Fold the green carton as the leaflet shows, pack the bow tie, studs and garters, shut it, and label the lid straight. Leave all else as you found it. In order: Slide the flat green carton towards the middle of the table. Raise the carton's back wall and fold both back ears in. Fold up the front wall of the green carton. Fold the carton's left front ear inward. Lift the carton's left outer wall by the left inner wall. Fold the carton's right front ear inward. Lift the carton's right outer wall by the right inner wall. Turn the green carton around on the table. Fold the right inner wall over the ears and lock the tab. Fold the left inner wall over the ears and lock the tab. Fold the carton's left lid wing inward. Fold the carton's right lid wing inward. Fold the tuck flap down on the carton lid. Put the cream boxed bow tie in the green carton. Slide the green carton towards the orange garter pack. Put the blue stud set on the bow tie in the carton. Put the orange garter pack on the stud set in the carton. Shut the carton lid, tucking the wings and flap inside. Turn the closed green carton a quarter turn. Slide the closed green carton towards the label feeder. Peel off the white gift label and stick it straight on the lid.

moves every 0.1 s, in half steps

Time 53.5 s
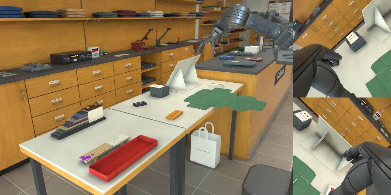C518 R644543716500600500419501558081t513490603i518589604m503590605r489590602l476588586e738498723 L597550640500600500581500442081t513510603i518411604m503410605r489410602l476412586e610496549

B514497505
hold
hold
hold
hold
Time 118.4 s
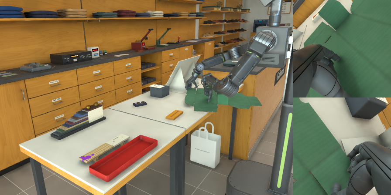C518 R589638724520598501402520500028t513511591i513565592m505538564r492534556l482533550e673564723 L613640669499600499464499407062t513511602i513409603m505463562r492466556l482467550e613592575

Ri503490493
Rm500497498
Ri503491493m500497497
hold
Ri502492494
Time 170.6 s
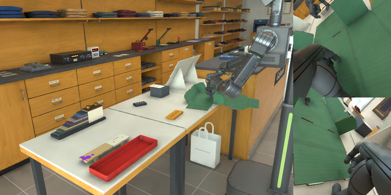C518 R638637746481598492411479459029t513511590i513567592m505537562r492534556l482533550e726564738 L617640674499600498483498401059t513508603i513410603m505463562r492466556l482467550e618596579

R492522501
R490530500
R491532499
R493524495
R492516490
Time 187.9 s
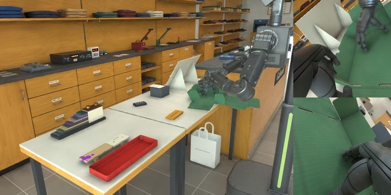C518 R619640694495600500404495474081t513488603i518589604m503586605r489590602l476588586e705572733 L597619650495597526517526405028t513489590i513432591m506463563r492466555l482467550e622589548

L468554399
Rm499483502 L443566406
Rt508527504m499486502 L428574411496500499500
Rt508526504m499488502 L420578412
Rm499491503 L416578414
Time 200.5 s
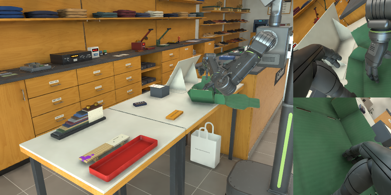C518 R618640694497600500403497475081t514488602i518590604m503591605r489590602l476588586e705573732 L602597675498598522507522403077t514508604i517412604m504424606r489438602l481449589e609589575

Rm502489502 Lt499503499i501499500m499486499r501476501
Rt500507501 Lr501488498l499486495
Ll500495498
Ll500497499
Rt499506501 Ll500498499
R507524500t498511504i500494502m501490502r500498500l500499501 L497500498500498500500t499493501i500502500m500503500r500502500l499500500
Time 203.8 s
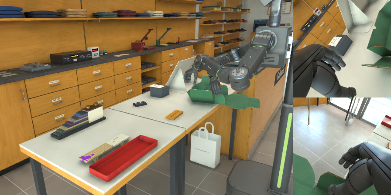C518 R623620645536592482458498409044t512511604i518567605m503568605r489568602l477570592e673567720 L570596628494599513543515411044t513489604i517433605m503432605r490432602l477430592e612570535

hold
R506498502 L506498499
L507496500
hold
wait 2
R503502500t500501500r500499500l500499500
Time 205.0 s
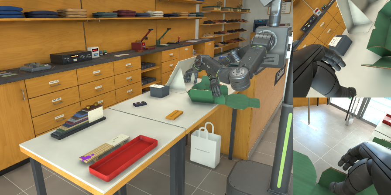C518 R624625645536591481458498409034t512516604i518562605m503563605r490563602l477564592e673569719 L571596628494599513543515411044t513489604i517433605m503432605r490432602l477430592e612570534

Rt500504500i500495500m500495500r500495500l500495500
Rt500504500i500495500m500495500r500494500l500495500
Rt500504500i500495500m500495500r500495500l500495500
Rt500504500i500495500m500495500r500494500l500495500
Rt500505500i500495500m500495500r500494500l500495500
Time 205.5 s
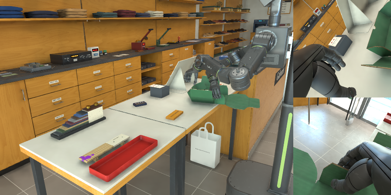C518 R624628645536591481458498409020t513522605i518554605m503555605r490555602l477557592e673571718 L571596628494599513543515411044t513489604i517433605m503432605r490432602l477430592e612570534

R503498500i500495500m500495500r500494500l500495500
Rt500505500i500495500m500495500r500494500l500495500
Rt500505500i500495500m500495500r500494500l500495500
Rt500505500i500495500m500495500r500494500l500495500
Rt500505500i500494500m500495500l501495500
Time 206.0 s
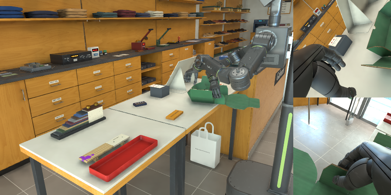C518 R624628645536591481458498409005t513529605i518547606m503547606r489545603l476548592e673571718 L571596628494599513543515411044t513489604i517433605m503432605r490432602l477430592e612570534

Rt500505500m500495500l501495500
Rt500502500m500499500l500496500
Rt501512496i499494497m500498498r500497499l500495500
R500494500499504502500t503522489i499489494m501495496r501496498
R497490500499506502500t504529484i499486492m501493495r501495497l501498499
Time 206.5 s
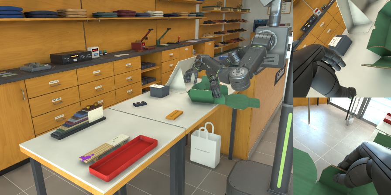C518 R624628645536591481458498409000t513532605i518543605m503543605r489543603l476542592e673571718 L571596628494599513543515411044t513489604i517433605m503432605r490432602l477430592e612570534

R494486498500508500500t504528485m501494497r501495497l502497499
R491484499500510500500t503527486i498485493m500493497
R480488498500518500500t502525487i500482492r500498499l501499500
R467492499500530500500
R457496499500538500500
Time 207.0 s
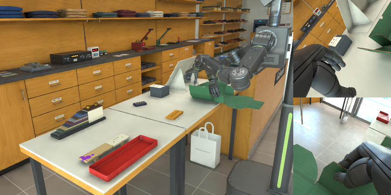C518 R621626644534591477449498414000t514534603i518544606m504543605r489541601l478540592e673570719 L571596628494599513543515411044t513489604i517433605m503432605r490432602l477430592e612570534

R453496501500542500500
R451498504499544502500
R450498509499544502500e496492502
R450498512499546502500
R451498514500544500500
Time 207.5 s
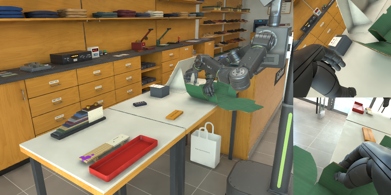C518 R611625645527591469428498430000t514534604i517544606m504543605r489541601l477541592e673569719 L571596628494599513543515411044t513489604i517433605m503432605r490432602l477430592e612570534

R453498518500544500500t501525487l501498499
R452498523500544500500
R453498525499546502500
R452498530499546502500
R454498534500546503500
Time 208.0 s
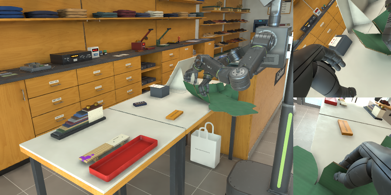C518 R600625649516591462409498458000t514534604i517544606m504542605r489541601l478540591e672568719 L571596628494599513543515411044t513489604i517433605m503432605r490432602l477430592e612570534

R456498538502544501500
R460498540500544500500
R462500544500544500500
R465500546500546500500e508512499
R465498549500546500500
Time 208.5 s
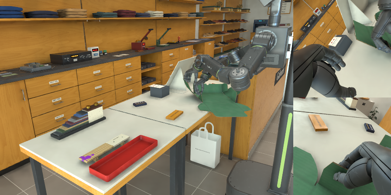C518 R591625656505591459401498483000t514534604i517544606m504543605r489541601l478540591e673570719 L571596628494599513543515411044t513489604i517433605m503432605r490432602l477430592e612570534

R469498551499546502500r501499500
R469498554499544502500
R474500558502544501500
R475500560502544501500
R481500562500546500500
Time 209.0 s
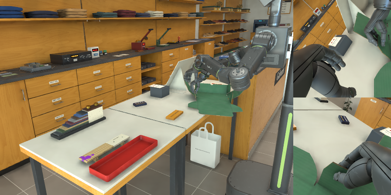C518 R584626668492591460401498516000t514534604i517544606m504543605r490542602l477541592e676573718 L571596628494599513543515411044t513489604i517433605m503432605r490432602l477430592e612570534

R482498563500546500500t500525488l503498499
R487500564500546500500
R490498566502546501500
R494500567502546501500
R498498569502546501500e513510499
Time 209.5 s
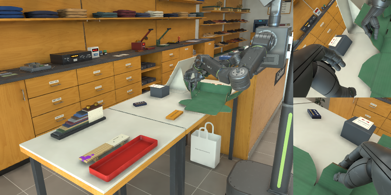C518 R580626680480591464411498545000t513533604i517543606m504543605r490542602l478541592e679577717 L571596628494599513543515411044t513489604i517433605m503432605r490432602l477430592e612570534

R501498572500544500500
R504498571500544500500
R507498571500544500500
R512500570500544500500
R517500570500546500500
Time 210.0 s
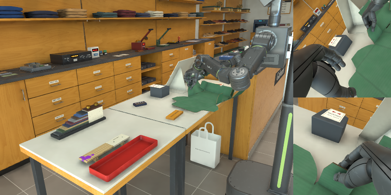C518 R580626695470591472428498570000t513533604i517543606m504543605r490542602l478541592e681579717 L571596628494599513543515411044t513489604i517433605m503432605r490432602l477430592e612570534

R518500569502544501500
R517502556502536501500
R512506538502524501500
R508512520501514498500
R505514511e497498498
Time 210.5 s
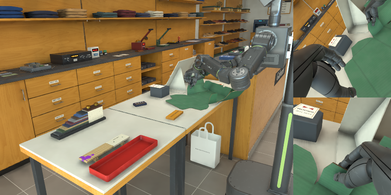C518 R582627705464591479445498584000t513533604i517544606m504542605r490542602l478541591e684581717 L571596628494599513543515411044t513489604i517433605m503432605r490432602l477430592e612570534

Rm500495497r500499500l500498499
hold
R503502500
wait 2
Rl503498499
Rt500513495i499491496m501497499l501499500
Rt500499500i500499500m500499500r500499500l499500500
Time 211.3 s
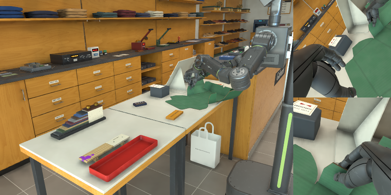C518 R583628705465591480446498584000t513533604i517544606m503543605r490542602l477540591e683580717 L571596628494599513543515411044t513489604i517433605m503432605r490432602l477430592e612570534

Ri500501500m500501500r500501500l499501500
Rt500499500i500502500m500502500r500502500l499502500
Rt500499500i500502500m500503500r500503500l500503500
Rt500498500i500503500m500503500r500504500l500503500
Rt500491500i500510499m500509500r500508499l500514500
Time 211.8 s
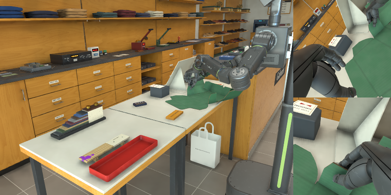C518 R583628705465591480446498584003t513531604i517546606m503545605r490544602l476543591e683580717 L571596628494599513543515411044t513489604i517433605m503432605r490432602l477430592e612570534

Rt500487500i500514499m500514500r500517500l500517500
Rt500483500i500517499m500517500r500519500l501521500
Rt500482500i500518500m500519500r500520500l500518501
Rt500481500i500518500m500519500r500519500l500518499
Rt500481500i500518500m500519500r500518500l501516497
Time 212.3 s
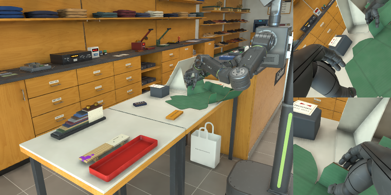C518 R582628705465591480446498584049t513508605i517570605m503569605r490570602l476571592e683580717 L571596628494599513543515411044t513489604i517433605m503432605r490432602l477430592e612570534

Rt500481498i500515500m500519500r500519500l501513495
Rt500487498i501513499m500514500r500512500l500511495
Rr500508499l500507496
Rr500504500
hold
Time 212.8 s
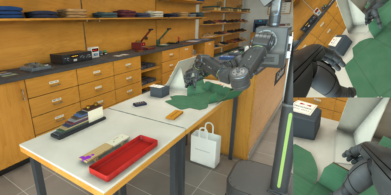C518 R582628705465591480446498584081t513490603i518589604m503589605r490589602l477584588e683580717 L571596628494599513543515411044t513489604i517433605m503432605r490432602l477430592e612570534

Rr500501500
hold
hold
Rl499503498
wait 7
R502482501
R502454501
R502428501
R504412501
R508410499502494501500e498468528
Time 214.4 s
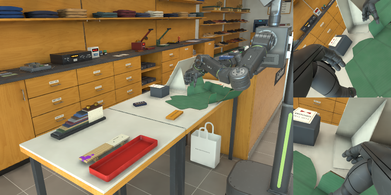C518 R582620706465591480447498584081t513489603i518589604m503589605r490590602l477586587e683578719 L571596628494599513543515411044t513489604i517433605m503432605r490432602l477430592e612570534

R511416498503486500500e501466533
R518428495507474497500e511464537
R527442492511462498500e520466541
R534454490515450496500
R541460487517442497500
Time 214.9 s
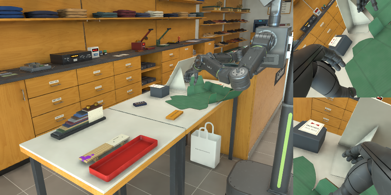C518 R585607705468593479435495576081t513489603i518589604m503589605r490590602l477586587e686571726 L571596628494599513543515411044t513489604i517433605m503432605r490432602l477430592e612570534

R542466485518436495500
R545468485518434495500
R538474488515444496500
R526482491511464498500
hold
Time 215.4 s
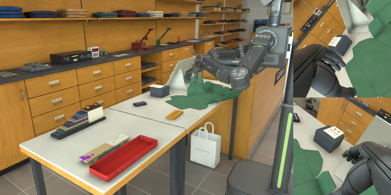C518 R593601702480596480410490543081t513489603i518589604m503589605r490590602l477586587e692565734 L571596628494599513543515411044t513489604i517433605m503432605r490432602l477430592e612570534

R506496499
hold
L503498500
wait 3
R503496500 L503496500
R503486500e499482502 L503486500e499488502
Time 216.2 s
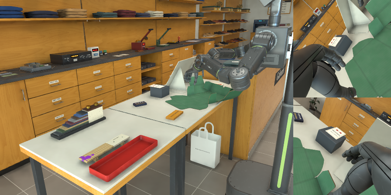C518 R594600702481596481408489539081t513489603i518589604m503589605r490590602l477587586e693564734 L571595628494599513543515411044t513489604i517433605m503432605r490432602l477430592e612570534

R503470500e499466502 L503468500e499470502
R503450500e499450502 L503450500e499454502
R503436500e497442500 L503434500e496444502
R503434500e497440500 L503434500e496442502
R503438500e497442500 L503438500e498442503
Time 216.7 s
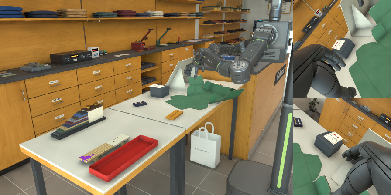C518 R594590702481596481408489539081t513489603i518589604m503589605r490590602l477587586e693555734 L571585628494599513543515411044t513489604i517433605m503432605r490432602l477430592e612561534

R503442500e498442499 L502442501e499444502
R503450500e500446497 L502450501e503448502
R503466500e500460497 L503466500e503462502
hold
L503494500
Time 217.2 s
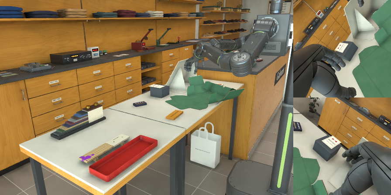C518 R594582702481596481408489539081t513489603i518589604m503589605r490590602l477587586e693546734 L571578628494599513543515411044t513489604i517433605m503432605r490432602l477430592e612552534

hold
R502498501
L503498500
hold
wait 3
B500498502
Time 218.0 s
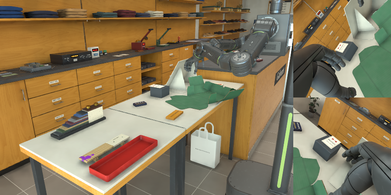C518 R594582702481596481408489539081t513489603i518589604m503589605r490590602l477587586e693546734 L571578628494599513543515411044t513489604i517433605m503432605r490432602l477430592e612552534

B498488509
B496474521
B493459533
B492448542
B492442547
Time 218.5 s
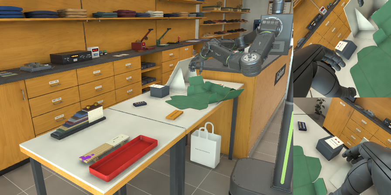C518 R596582703482596480406490532081t513489603i518589604m503589605r490590602l477587586e694546745 L578578627493599513549515414044t513489604i517433605m503432605r490432602l477430592e630552538

B492441548
B492446544
B493455536
B496469526
B498484514
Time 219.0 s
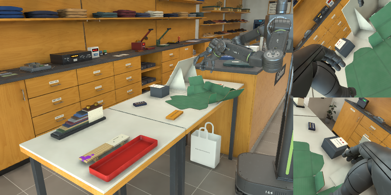C518 R603582708485596477402489518081t513489603i518589604m503589605r490590602l477587586e691546761 L596578631491599511561514422044t513489604i517433605m503432605r490432602l477430592e658552548

hold
hold
hold
hold
hold
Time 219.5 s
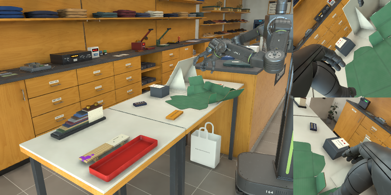C518 R602582706486596477402490516081t513489603i518589604m503589605r490590602l477587586e691546762 L597578629491599512563515423044t513489604i517433605m503432605r490432602l477430592e660552548

hold
hold
hold
hold
hold
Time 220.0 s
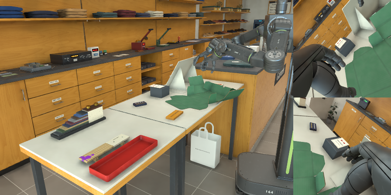C518 R602582707486596477402490516081t513489603i518589604m503589605r490590602l477587586e691546762 L597578630491599511563515423044t513489604i517433605m503432605r490432602l477430592e660552549

hold
hold
hold
hold
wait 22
R517524500507480500500 L518530520498504499500
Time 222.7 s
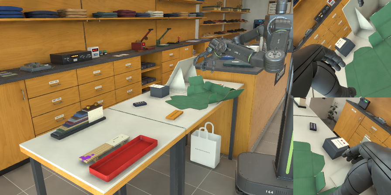C518 R602582707486596477402489516081t513489603i518589604m503589605r490590602l477587586e691546762 L597578630491599511563515423044t513489604i517433605m503432605r490432602l477430592e660552549

R531552497513458499500 L532560537495506497500
R542574495517442500500 L545586554493510495500
R547582496519436501500 L549594559493510495500
R547582496519434501500 L551596560493512495500
R548584497522432501500 L551598560493512495500
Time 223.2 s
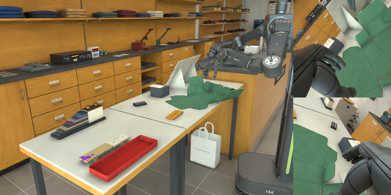C518 R609595707493598484402490481081t513489603i518589604m503589605r490590602l477587586e695546764 L604593639494599508559510420044t513489604i517433605m503432605r490432602l477430592e661561555

R548584495522432501500 L549596559493512495500
R548584495522434501500 L547594555493510495500
R545584495519438501500e483490496 L536584543
R539584496517446500500 L525574527497504498500
R528588498513460499500 L515564513
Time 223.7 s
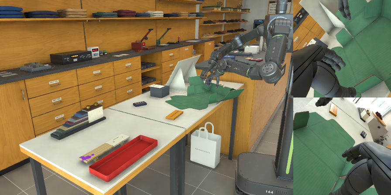C518 R618612706497600495420495440081t513489603i518589604m503589605r490590602l477587586e694544764 L612611649498600505554505416044t513489604i517433605m503432605r490432602l477430592e664570563

R518590498 L507556505
R510594497503488500500 L504540501
R506594499
R503592500
R503586500
